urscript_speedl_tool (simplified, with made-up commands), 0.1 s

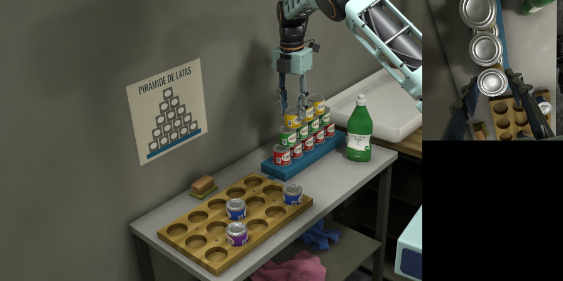R 177 616 1315, 0 100 1, 75 1 -67, 49. Camera 795, -4 47 88, 100 9 0

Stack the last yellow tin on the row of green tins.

speedl(in_tool([0.000, 0.000, -0.005, 0.00, 0.00, 0.00]), a=5)
rq_move(132)
